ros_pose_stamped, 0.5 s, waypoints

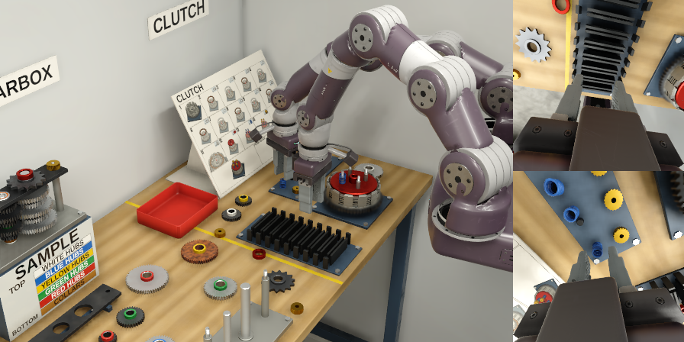R 590 -217 55, 0 0 -100, -88 47 0, 29. L 427 14 135, -1 0 -100, -14 -99 0, 45. Base. Camera -35 1343 1019, 36 -79 -50, -91 -41 0
right_pose: {position: {x: 0.5896, y: -0.2166, z: 0.0552}, orientation: {x: 0.516, y: -0.857, z: -0.001, w: 0.001}}
right_gripper: {position: 0.0295}
left_pose: {position: {x: 0.4269, y: 0.0140, z: 0.1353}, orientation: {x: 0.998, y: -0.069, z: -0.004, w: 0.000}}
left_gripper: {position: 0.0451}
base: {forward: 0.0000, left: 0.0000, turn_left: 0.000}

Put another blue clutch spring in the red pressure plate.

right_pose: {position: {x: 0.5916, y: -0.2171, z: 0.0313}, orientation: {x: 0.516, y: -0.857, z: -0.001, w: 0.001}}
left_pose: {position: {x: 0.4276, y: 0.0137, z: 0.1359}, orientation: {x: 0.997, y: -0.073, z: -0.001, w: 0.001}}
base: {forward: 0.0003, left: -0.0001, turn_left: 0.000}
